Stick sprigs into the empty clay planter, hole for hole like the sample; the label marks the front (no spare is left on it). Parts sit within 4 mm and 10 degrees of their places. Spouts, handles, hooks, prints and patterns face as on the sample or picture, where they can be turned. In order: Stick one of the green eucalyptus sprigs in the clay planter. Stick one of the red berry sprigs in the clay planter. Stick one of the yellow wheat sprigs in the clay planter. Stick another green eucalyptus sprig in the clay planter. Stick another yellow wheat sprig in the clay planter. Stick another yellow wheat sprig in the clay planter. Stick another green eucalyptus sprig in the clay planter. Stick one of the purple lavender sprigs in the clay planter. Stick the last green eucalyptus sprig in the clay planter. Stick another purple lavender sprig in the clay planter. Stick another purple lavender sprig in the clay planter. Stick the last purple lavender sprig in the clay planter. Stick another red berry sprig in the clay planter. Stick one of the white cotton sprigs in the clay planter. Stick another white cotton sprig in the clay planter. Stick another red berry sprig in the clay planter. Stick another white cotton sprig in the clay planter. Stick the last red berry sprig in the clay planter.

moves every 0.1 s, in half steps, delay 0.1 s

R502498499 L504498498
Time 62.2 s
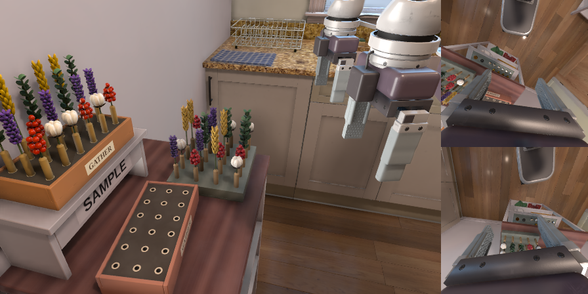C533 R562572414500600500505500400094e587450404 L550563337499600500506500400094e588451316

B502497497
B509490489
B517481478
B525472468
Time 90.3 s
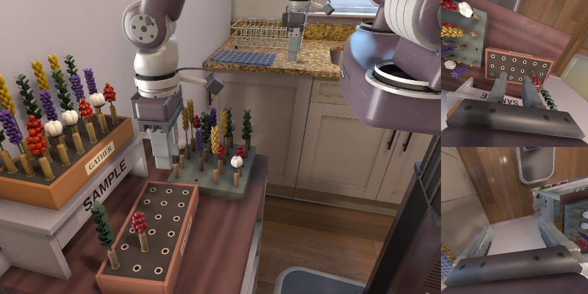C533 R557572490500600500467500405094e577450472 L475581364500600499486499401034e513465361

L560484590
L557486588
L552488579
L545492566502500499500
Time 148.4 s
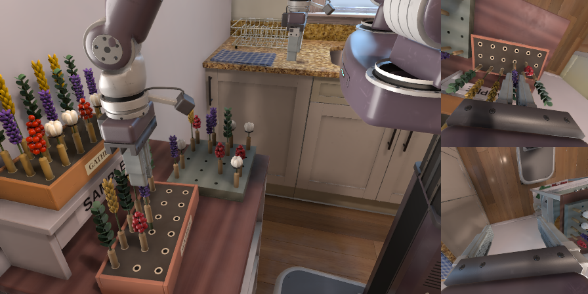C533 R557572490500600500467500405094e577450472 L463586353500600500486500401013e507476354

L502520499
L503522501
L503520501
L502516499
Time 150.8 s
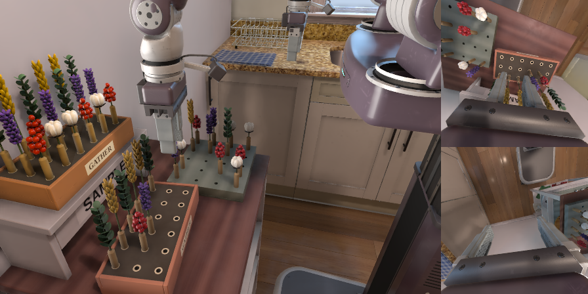C533 R557572490500600500467500405094e577450472 L476578372499600499486499401034e516465364

L558496589
L554496591
L551496593
L549498594
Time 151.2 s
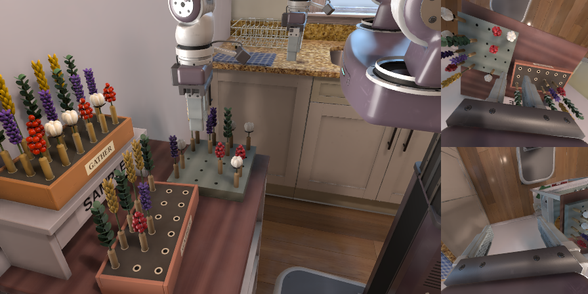C533 R557572490500600500467500405094e577451471 L488578392499600499486499401034e522462376

L547498595
L544498597
L541500596
L535506586
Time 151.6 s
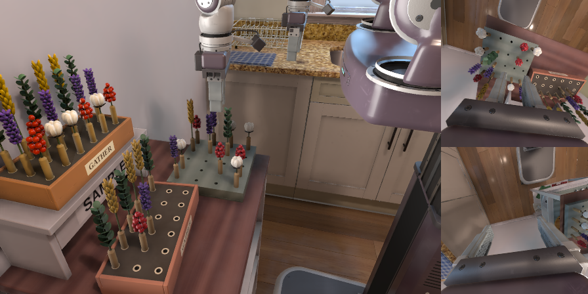C533 R557572491500600500467500405094e577451471 L497577413500600499486499401034e528462388

L528512572
L519516547
L512518526
L505514509
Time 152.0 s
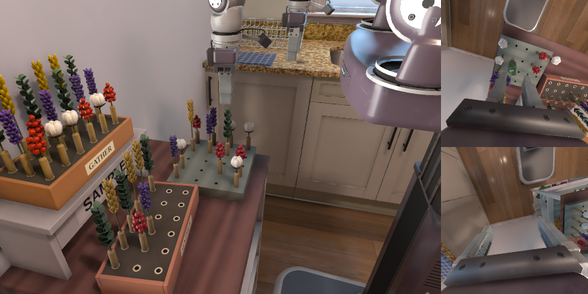C533 R557572491500600499467500405094e577451471 L502580426500600500486500401034e531466397

L503510501
L502506499
hold
L501500497
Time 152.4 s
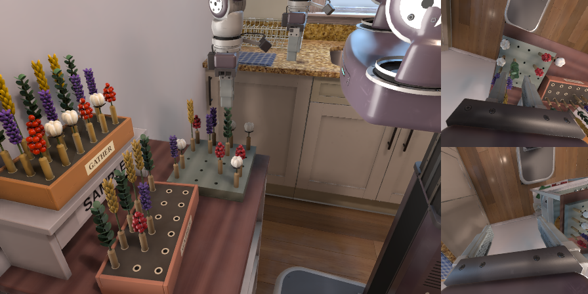C533 R557572491500600499467500405094e577451471 L503582427500600500486500401034e530468399

L501500497
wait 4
L503498496
hold
hold
hold
Re507506492 L503516496
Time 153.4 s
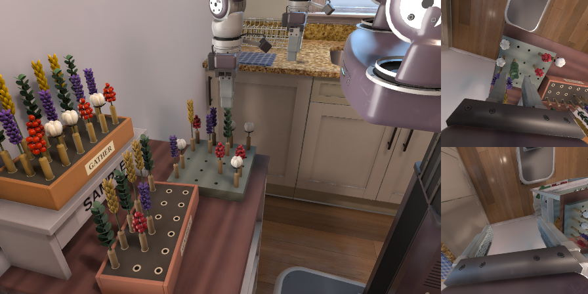C533 R557572491500600499467500405094e577451471 L503583427500600500486500401034e530468399

L503530496
L503534496
L502528499
L502520499
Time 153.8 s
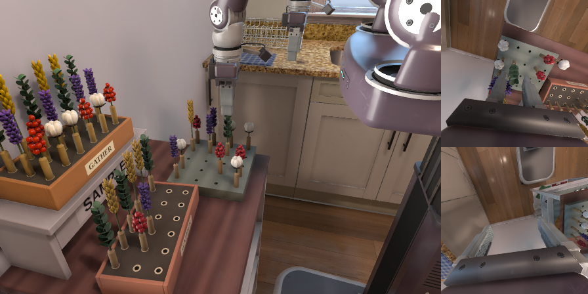C533 R557572491500600500467500405094e578451470 L503589427500600500486500401034e529472400

hold
L503500496
hold
hold
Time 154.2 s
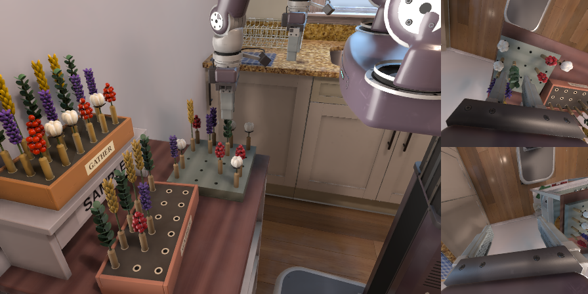C533 R557572491500600499467500405094e578451470 L503591427500600500486500401034e528474401

L501498497500500500479
hold
hold
hold
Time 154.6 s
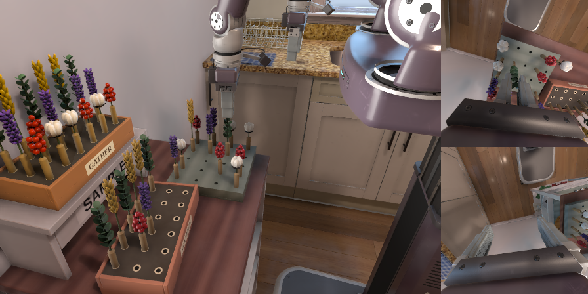C533 R557572491500600499467500405094e578451470 L503591427500600500486500401016e528474401

L502500499500500500497
hold
hold
hold
L501488497
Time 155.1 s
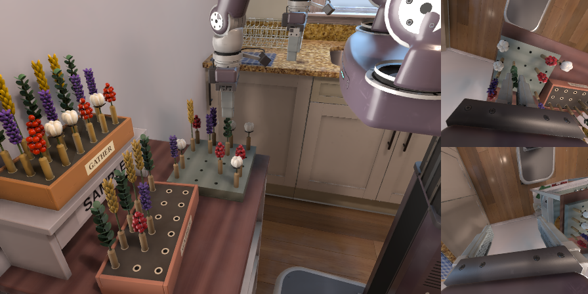C533 R557572491500600499467500405094e578451470 L503591427500600500486500401014e528474401

L501472497
L501454497
L498444492
L477454469
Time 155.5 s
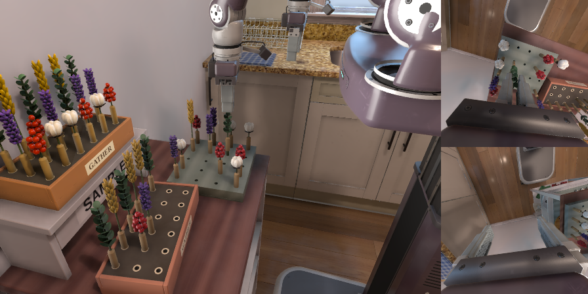C533 R557572491500600499467500405094e578451470 L503585427500600500486500401014e530470399

L455472442
L441482425
L440488419
L441492416
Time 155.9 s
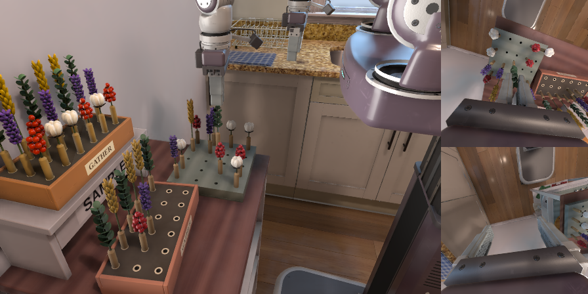C533 R557572491500600499467499405094e578451471 L494578417500600500486501401014e527465391

L444494414
L448494412
L449494411
L450496409
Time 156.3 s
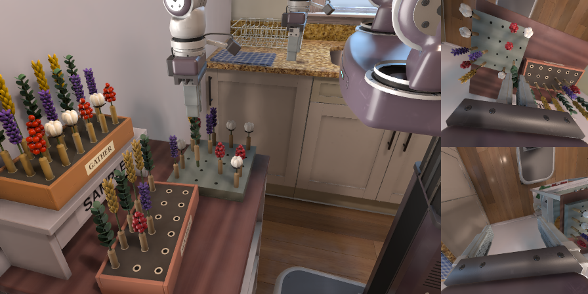C533 R557572490500600499467500405094e578451470 L482577399501600501486501401014e521465380

L452498408
L454498407
L459498408
L468500417
